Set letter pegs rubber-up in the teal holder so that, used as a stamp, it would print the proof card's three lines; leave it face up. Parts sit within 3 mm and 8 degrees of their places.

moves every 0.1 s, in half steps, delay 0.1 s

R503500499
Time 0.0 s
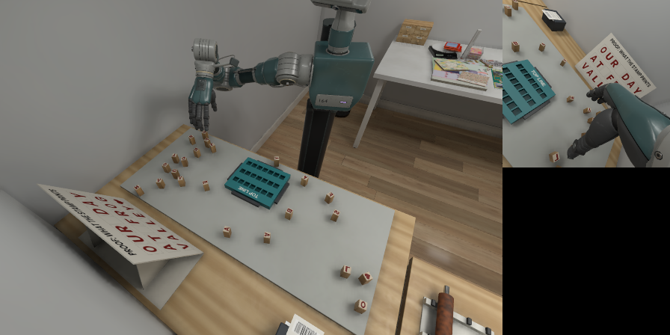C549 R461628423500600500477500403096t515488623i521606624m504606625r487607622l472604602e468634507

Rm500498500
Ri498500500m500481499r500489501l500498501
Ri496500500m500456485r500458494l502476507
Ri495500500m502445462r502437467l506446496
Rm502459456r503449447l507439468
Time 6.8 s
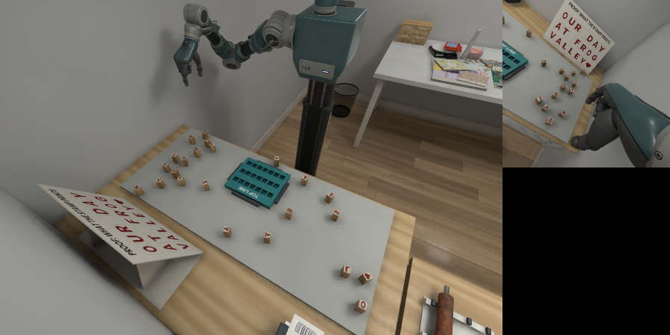C549 R441617473501600501448501414046t515505625i516588625m506544574r490540566l479539559e478625544

R501616484499496502500t500512500i500490500
R502620482498496499500i500493499m500500499r500500499
R502620482497494501500t500498500i500499500m500500501
R502614482499494502500t500501500i499500500m500500501
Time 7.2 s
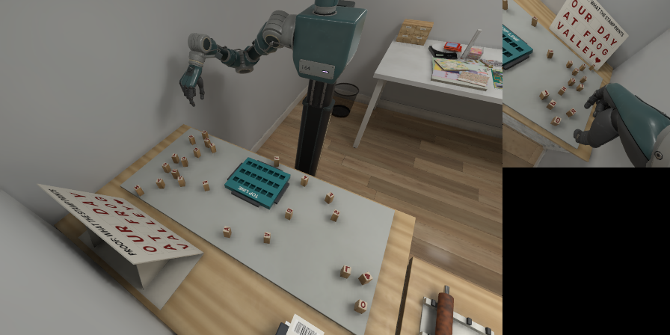C549 R441642470501600500451501413028t515517625i516576625m506544574r490540566l479539559e491633547

R501606484t500509499i500490499m500500499r500500499l500501499
R500592486499496502500t500502500i500499500m501500500r500500501l500501500
R500576488t500500499i500502500m501500500r500500501l500500501
R501554491t500497500m500500501
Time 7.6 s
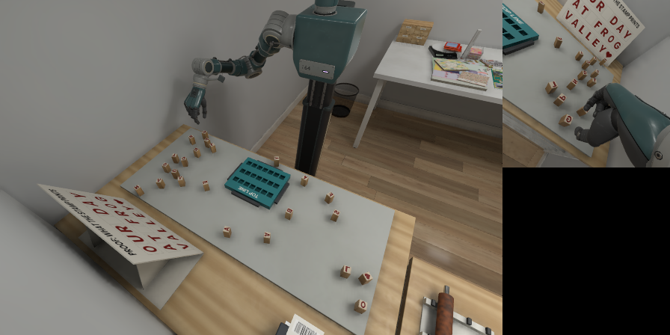C549 R440663467500600500455500411023t515520624i515572625m507543574r490540566l478539559e501639547

R502536494
hold
R503504499
hold
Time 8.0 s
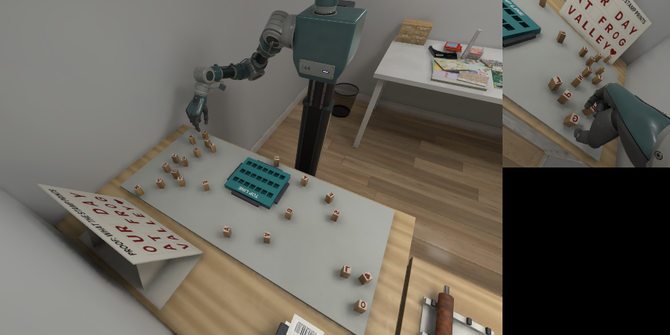C549 R440669466500600500455500411027t515517624i515576625m506543574r490540567l478539560e504642546

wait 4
R504498498
hold
hold
hold
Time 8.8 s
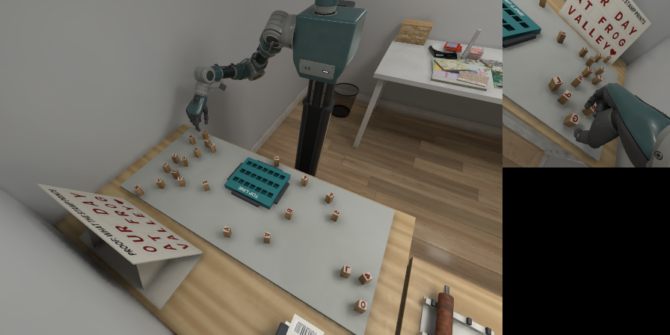C549 R441669466500600500455500411027t515517624i515576625m506543574r490540567l478539560e504642546

R503514495500496500500t500506500i500496500
R504530493500492500500
R504542493t500506500i500496500
R503542495500496500500t500504500i500496500
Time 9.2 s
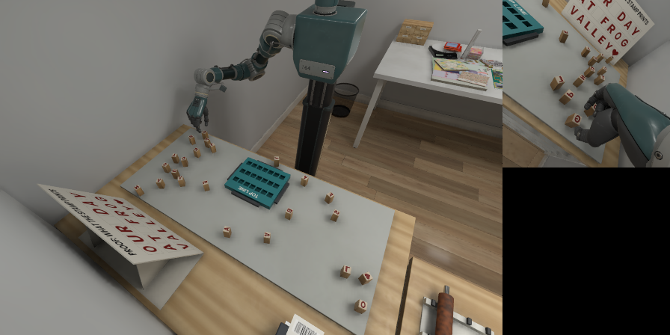C549 R441672465500600500457500410022t515522624i515574625m506543574r490540567l478539560e504642546

R502530497t500504500i500496500
R501518498t500504500i500496500
Rt500504500i500496500
R503502499t500504500i500496500
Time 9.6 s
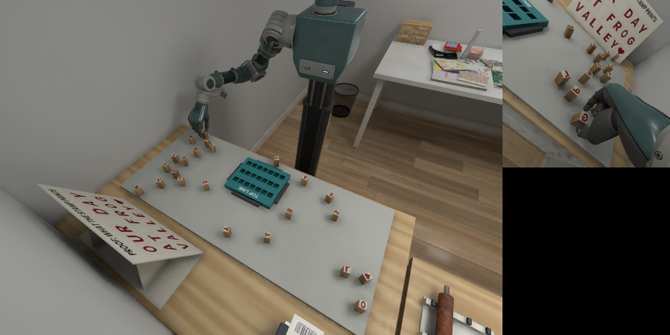C549 R441679465500600500459500409015t515526624i515570625m506543574r490540567l478539560e506643545

Rt500504500i500496500
Rt500504500i500496500
Rt500504500i500496500
R503498499t500504500i500496500
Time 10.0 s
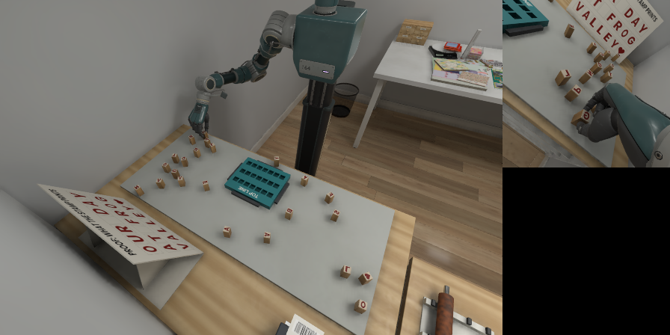C549 R441679465500600500459500409008t515531624i516565625m506543574r490540567l478539560e506643545

R503486499t500502499i500497499r500500499l501500499
R504472498t500506498i501493498m500500498r500500498l501500498
R509454489t501511496i502490496m500500497r500500497l501500497
R521440478m500500497r500500497
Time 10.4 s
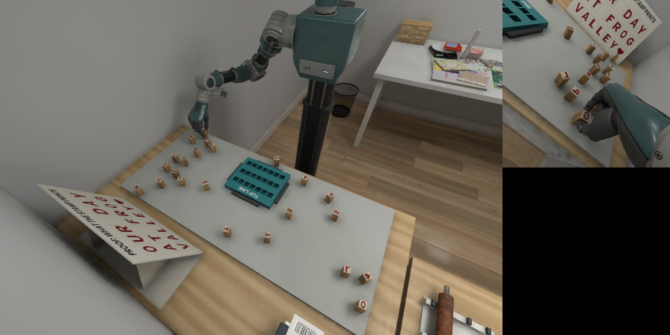C549 R441677465500600500459500409006t515532624i515563625m506543574r490540566l479539559e505643545

R545436457500502500500t501512497i501490497m500500497r500500497l501500497
R566444436500504500500t501511497m500500497r500500497
R586462416500506500500m500500497r500500497l501500498
R597478403501506498500m500500497r500500497l500500498e481534442
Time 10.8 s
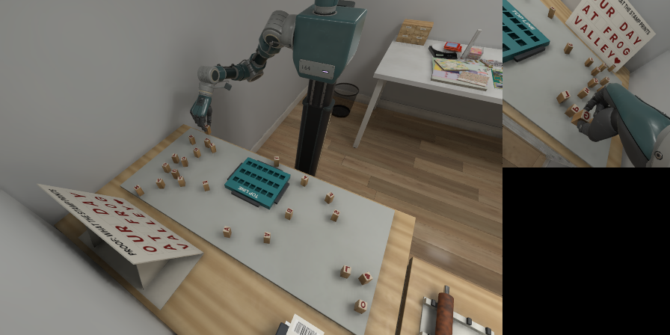C549 R449665457500600500457500410005t516533624i516563625m506544570r490540562l479539556e501643543

R602492399501506498500e484544425
R603498398500506500500m500500497r500501497l500501498e490548412
R603500398500504500500e500550402
R603498398500504500500m500500497l500501498
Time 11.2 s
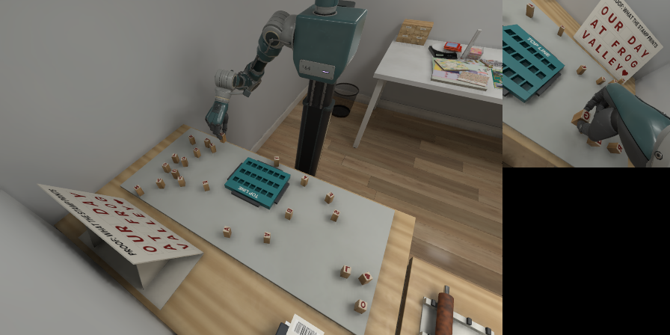C549 R469662436500600500453500412005t516533624i515563625m506544567r490540559l479539553e498651529

R602498399500506500500
R603500400498506499500m500501498r499501499l500501499
R605500399498506499500
R605502399500504500500
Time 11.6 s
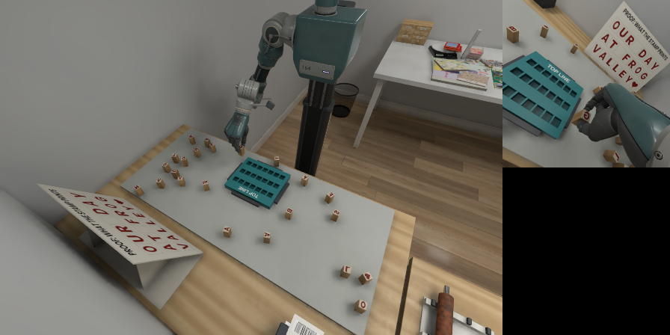C549 R490662415500600500449500414005t516533624i515563625m507544564r490541557l479540551e501660504

R603510400500504500500r500501499l500501499e511502395
R597522406500504500500e475486407
R580534421500504500500e476484427
R564538439498504499500e507494449
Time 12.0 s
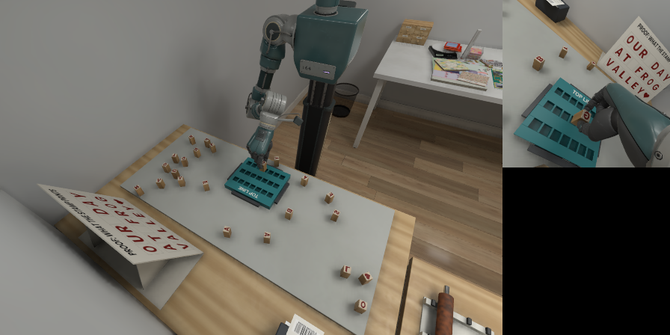C549 R510664394500600500446500416006t516533624i515563625m507545563r490542556l478542551e504661481

R544532462e518500476
R524522482
R509512494
hold
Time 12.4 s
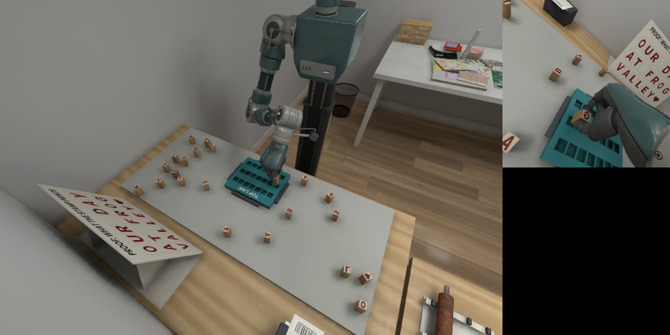C549 R520670384500600500445500417006t516533624i515563625m507545563r490542556l478542550e506661474

hold
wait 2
R503500502
hold
R503500502
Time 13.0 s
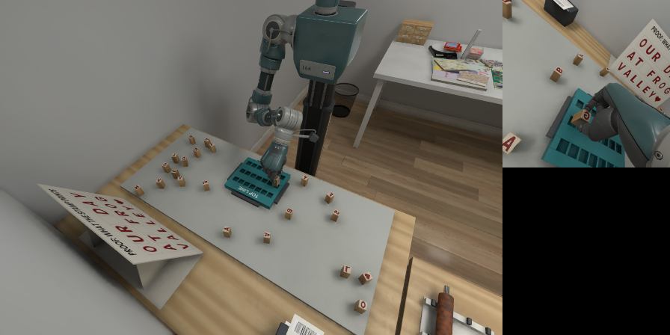C549 R520671384500600500445500416006t516533624i515563625m507545563r490542556l478542550e506661474

hold
R502500501
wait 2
R505504503496498502500
R507508504491496503500
R507508504491496503500
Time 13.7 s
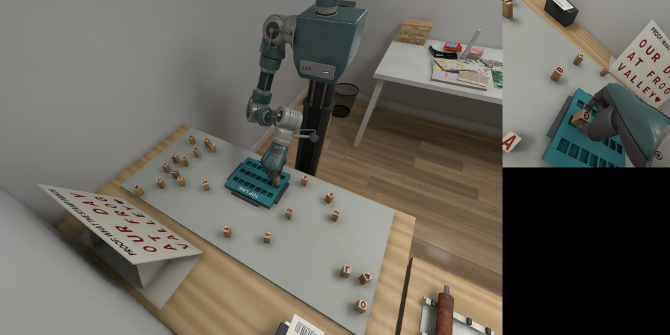C549 R520672385499600498446498416006t516533624i515563625m507545563r490542556l478542550e506661475

R503508502
R503510499e489498502
R503510499e484496499
R502508501e488496500
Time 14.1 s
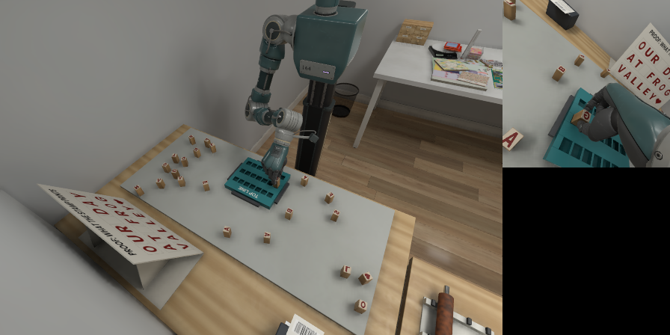C549 R520674385498600495447495415006t516533624i515563625m507545563r490542556l478542550e505661479

R502510501e495498504
R503510502
R503510502
R502510501
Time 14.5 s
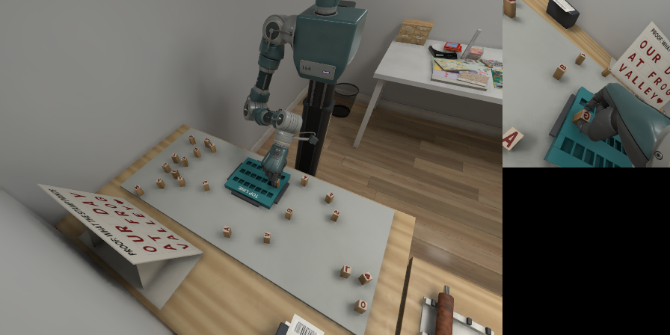C549 R520676385498600495447495415006t516533624i515563625m507545563r490542556l478542550e504661479

R503508499
R503504499
hold
hold
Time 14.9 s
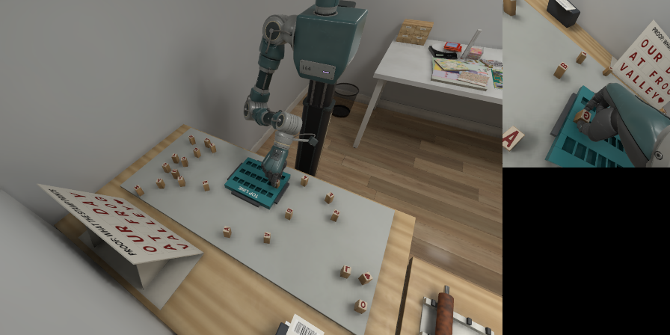C549 R520677385498600495447495415006t515533624i515564625m507545563r490542556l478542550e504661480

Rt500505499i501495499
Rt499500500i500499500
R502498501t500499500i500501500
Rt500498500i500502500
Rt500498500i500502500
R503498499t500497500i500503500
R503490499t500490500i500508500m500499504r500500503l500499503
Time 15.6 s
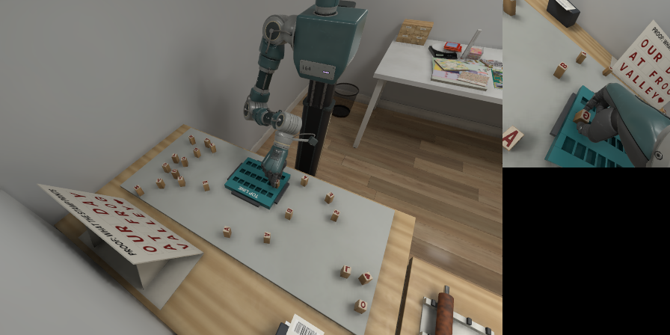C549 R520677385498600495447495415010t515530624i515566625m507545563r490542556l478542550e504661480

R504480501t500488500i500510500m500499507r500499504
R504468501t500490500i500507500m500498507r500497505l501498506
R508462503502502501500m500500506r500499506l500499503
R524464504503504499500i500501500m500500504
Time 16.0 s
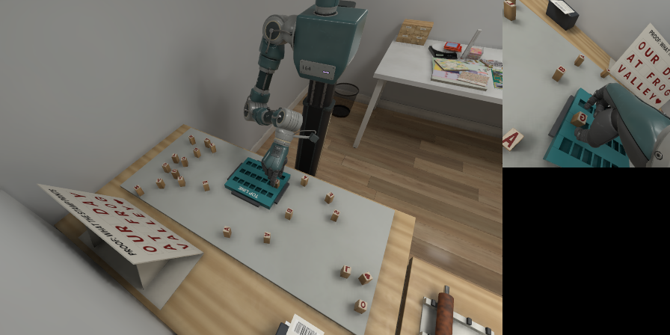C549 R521672385498600495447494415025t515519624i515575625m507543570r490540561l478540555e504661478

R546474506503508499500m500501503r500501503l500500502
R576486512503514499500r500500502
R600498515506520499500e575508470
R604508516506522499500l501500502e578504472
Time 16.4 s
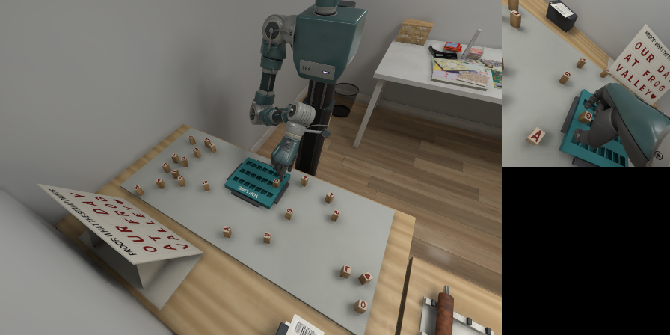C549 R532668387499600497441497420027t515518624i515576625m507544574r490540565l478540557e511661473

R592512513504518498500e557500475
R561514509504512498500e526498481
R530512505l500499501e504496486
R512508503e499498494
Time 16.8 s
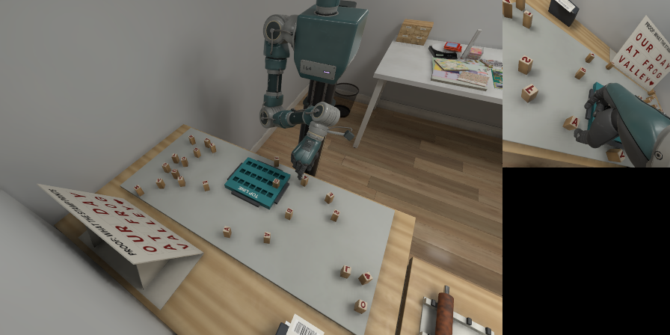C549 R548670389500600500432500427027t515517624i515576625m507544574r490540566l479540559e522662468

R505502503500500500500e498500499
hold
hold
R500512500500498500500t500503500i500498500
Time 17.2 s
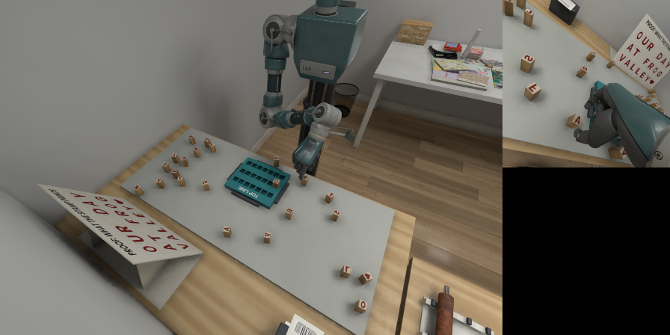C549 R549671389500600500431500427027t515517624i515576625m507544574r490540566l478539560e522662467

R501526498500496500500t500505500i500495500
R500534500t500505500
R502532501500498500500t500505500i500496500
R502524501t500504500i500496500
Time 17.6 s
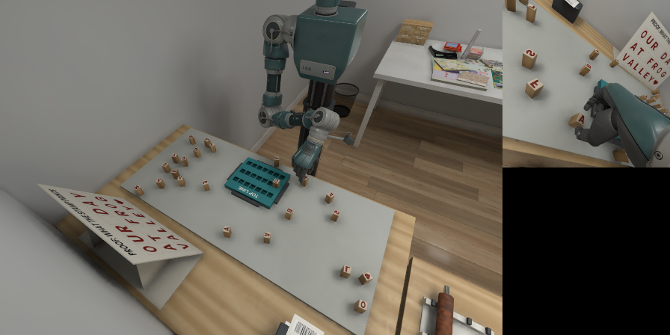C549 R548676389500600500433500426021t515522624i515572625m507544574r490540566l478539560e521662469

R502514501t500504500i500496500
R502506501t500504500i500496500
Rt500505500i500496500
Rt500505500i500496500
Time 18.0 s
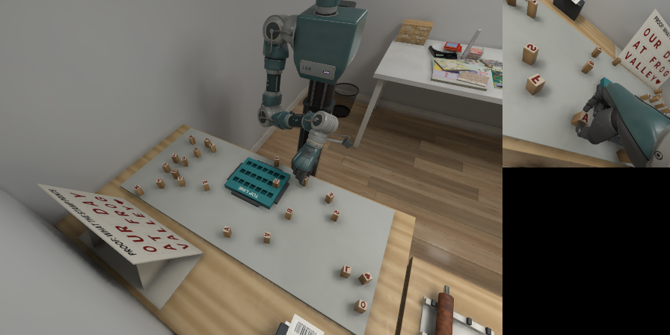C549 R548679389500600500433500426014t515527625i515567625m507544574r490540566l478539560e521663471

Rt500505500i500496500
Rt500504500i500495500
R502498501t499505500i500495500
R496486502t500503499i500497499
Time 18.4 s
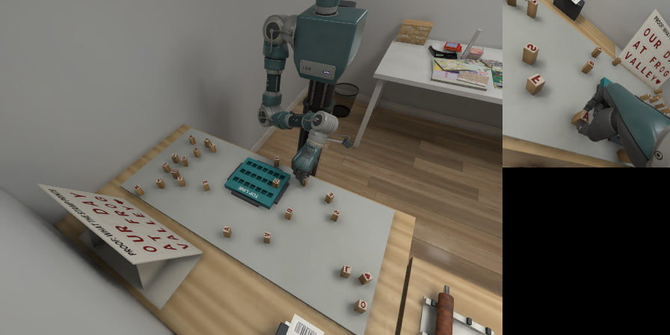C549 R548679389500600500433500426007t515531625i515563626m507544574r490540566l478539560e521663471

R485472505500498500500t501508497i501493497m500500498r500500498l501501498
R460454510500496500500t502512496i502489496m500500497r500500497
R433440518500496500500m500500497l501500497e450492500
R403436527500494500500t501511497m500500497r500500497l501500497e426490511
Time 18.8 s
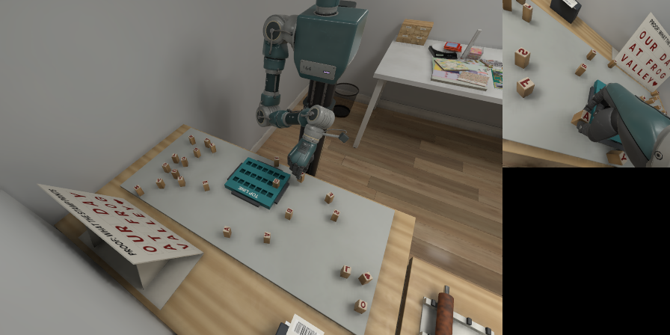C549 R543672390500600500434500425006t515532624i515562625m507544572r490540564l479540558e519662471

R380442534500492500500m500500497r500500497
R368462538500490500500m500500497r500500497l500500498
R366482537502490501500m500500497r500500497l500500498
R369508536502492501500
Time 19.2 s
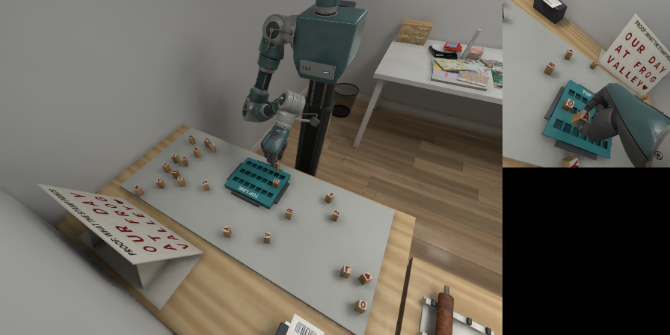C549 R517662397501600500439500421006t515532624i516562625m507544568r490540560l479539555e502660476

R374524535499492502500m500500497r500501497l500501498e419470598
R392536530499492502500e433468595
R415538523499494502500m500500497l500501498e454470577
R450534515
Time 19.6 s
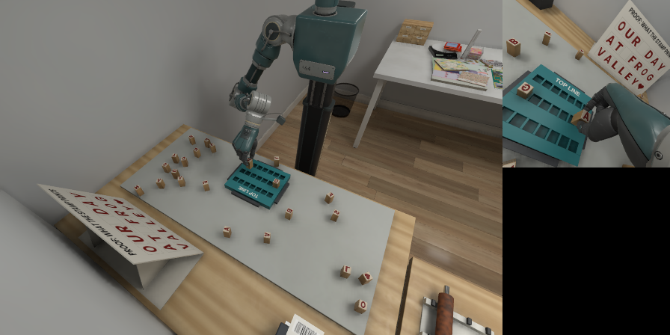C549 R492667404500600500444500417006t515532624i516562625m507544565r490541557l479540553e486654495

R476524508m500501498r499501499l500501499
R493512503500500500500
R500504500
Rr500502499
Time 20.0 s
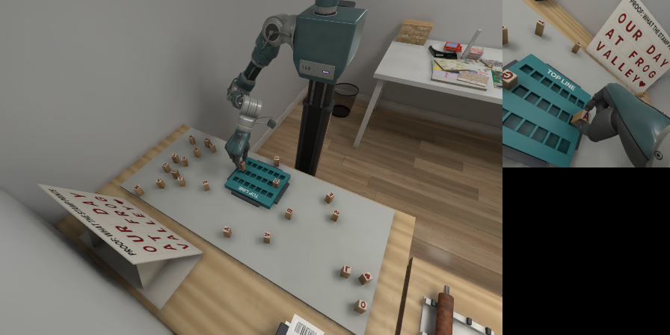C549 R487672405500600500445500417006t515532624i516562625m507545563r490542556l478541551e483652502

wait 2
R503502502496498502500
R505506503495498504500
R504510505
R503512502499500502500
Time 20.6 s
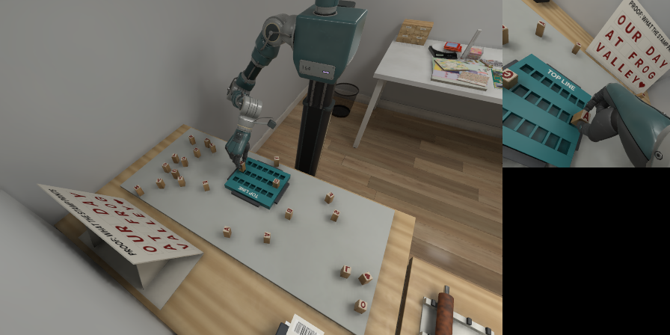C549 R487673405499600498445498416006t515532624i516562625m507545563r490543556l478542551e484652504

R502512501
R503510499
R502510501
R503510499
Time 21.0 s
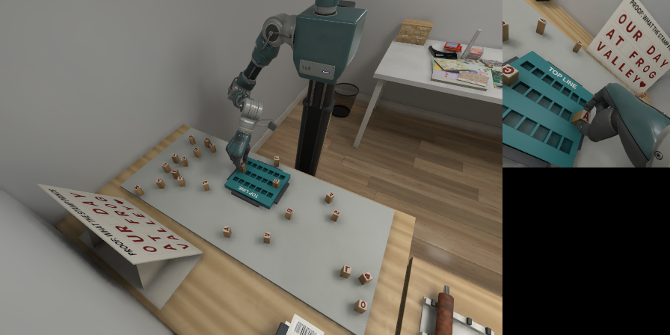C549 R487675406498600498445497416006t515532624i516562625m507545563r490543556l478542551e485652505

R502510501
R503510502
hold
R503502499
